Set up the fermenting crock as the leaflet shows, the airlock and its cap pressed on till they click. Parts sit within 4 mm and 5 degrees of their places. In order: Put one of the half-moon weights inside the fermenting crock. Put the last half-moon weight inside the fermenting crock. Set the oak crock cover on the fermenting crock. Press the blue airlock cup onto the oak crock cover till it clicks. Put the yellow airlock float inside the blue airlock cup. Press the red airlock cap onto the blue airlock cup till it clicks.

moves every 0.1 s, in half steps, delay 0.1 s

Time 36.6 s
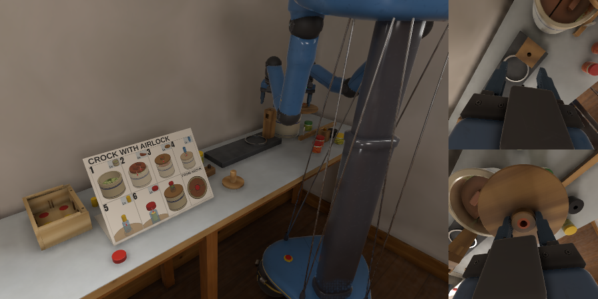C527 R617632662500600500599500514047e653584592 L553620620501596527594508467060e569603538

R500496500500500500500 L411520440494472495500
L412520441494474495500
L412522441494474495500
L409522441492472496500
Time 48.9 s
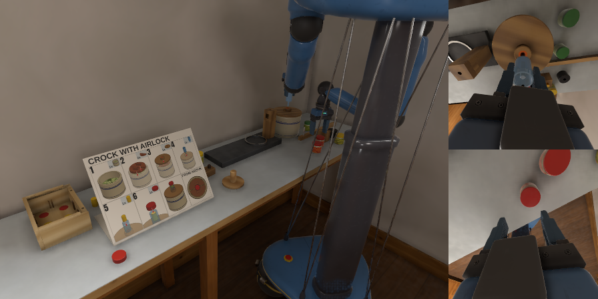C527 R624646592500600500595500531067e681604539 L597618662500600500593500535035e583580586

L494534499
L497532499
L499532498
L501530497
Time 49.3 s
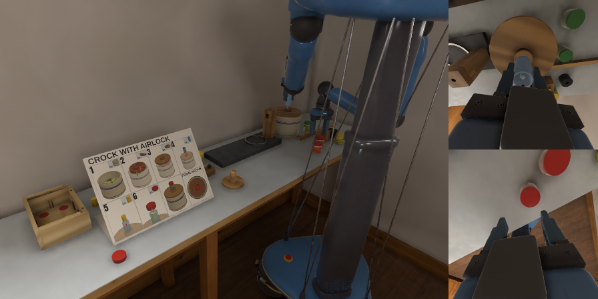C527 R624646592500600500595500531067e681604539 L596626662500600500593500535035e583581585

L502518499
hold
hold
L500508500
L500518500
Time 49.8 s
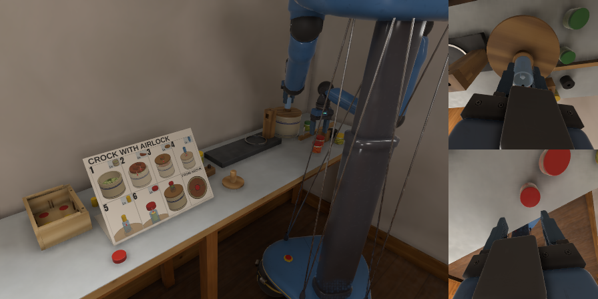C527 R624646592500600500595500531067e681604539 L596627662500600500593500535035e583581584

L500526500
L500534500
hold
L499534498
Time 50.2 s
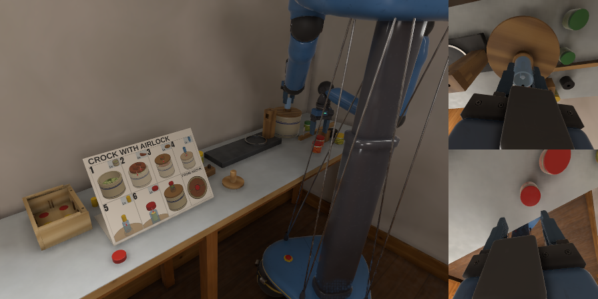C527 R624646591500600500595500531067e681604539 L596627662500600501593500536035e583581585

hold
hold
L499522498
L499510498
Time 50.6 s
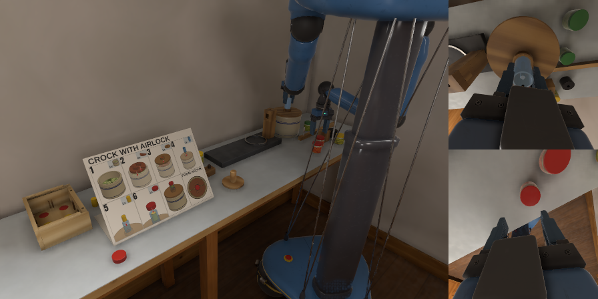C527 R624646591500600500595500531067e681604539 L596628662500600501593500536035e583581584

L500500500
L502490499
L502488499497502499500
L500490500
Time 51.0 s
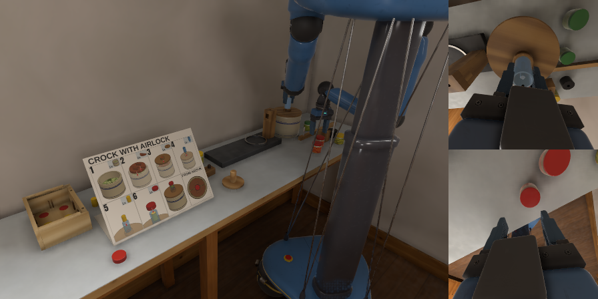C527 R624646592500600500595500531067e681604539 L597627662500600500594500535035e583581585

hold
hold
hold
L500504500
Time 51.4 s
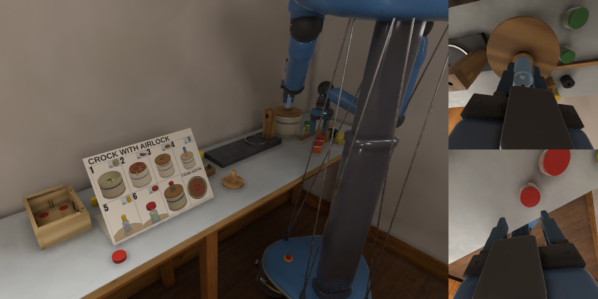C527 R624646592500600500595500531067e681604539 L596626662500600500594500535035e583581585

L500510500500500500525
L502508499
hold
hold
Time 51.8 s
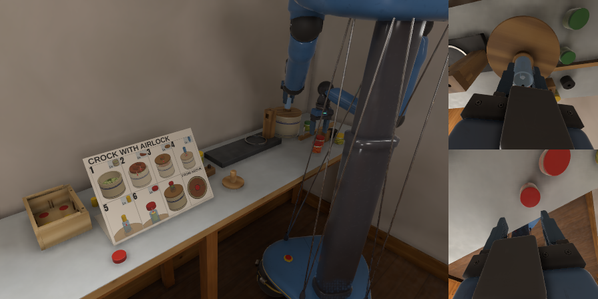C527 R624646592500600500595500531067e681604539 L596628662500600500594500535035e583581584

hold
hold
hold
hold
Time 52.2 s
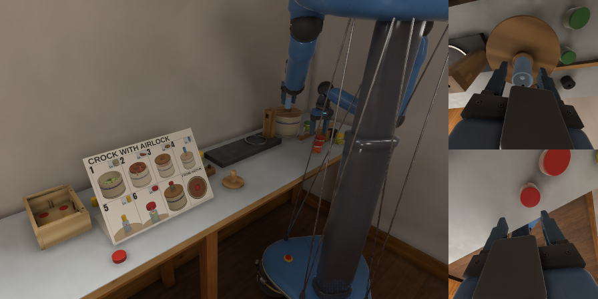C527 R624646592500600500595500531067e681604539 L597628662500600500594500535060e583581585

L499494498
L500472500
L499446503500500500490
L498432511500506500500
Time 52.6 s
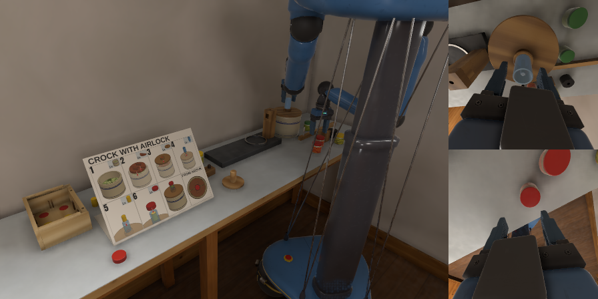C527 R624646592500600500595500531067e681604539 L596622662500600500594500535060e583580586

L496432522502514499500
L491438537503524501500
L490448546503532501500
L490452550504534499500
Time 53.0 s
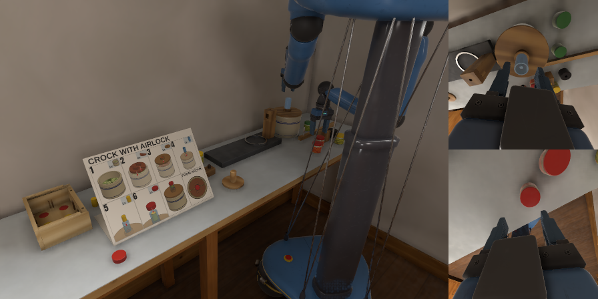C527 R624646592500600500595500531067e681604539 L595608670500600501598500518050e583572593

L490452550504532499500
L490458543506528501500
L492466534506524501500
L495482518
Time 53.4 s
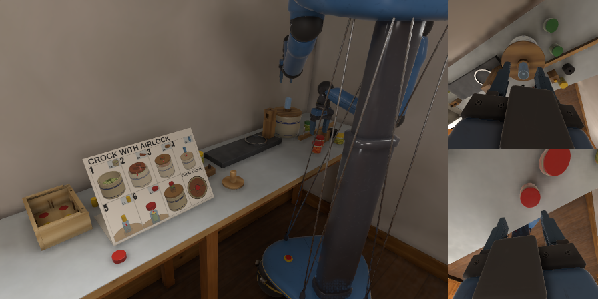C527 R624646592500600500595500531067e681604539 L593598680501600505600500495050e582563601

L499494506500504500500
hold
hold
hold
B498501500
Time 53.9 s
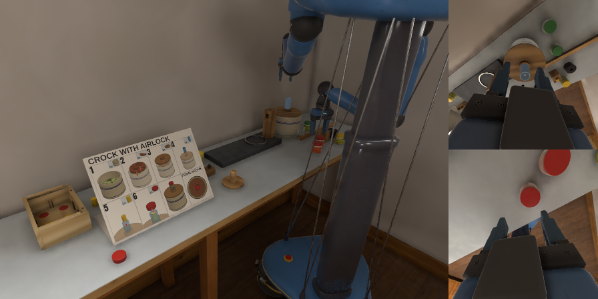C527 R624646592500600500595500531067e681604539 L592598680501600505600500494050e582562601

B492504499
L501498497 B486508498
B480512498
B475515498
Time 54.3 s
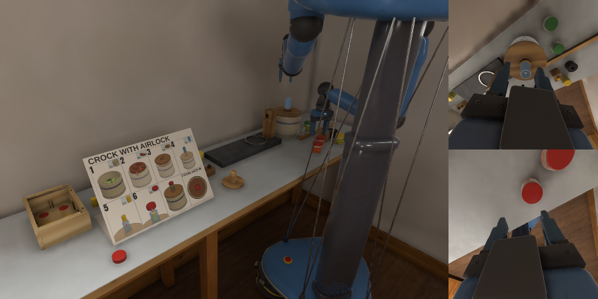C527 R622646587500600499595500530067e679604533 L591599675501600504600500494050e580562596

B470517498
B465519497
B461522496
B458524496
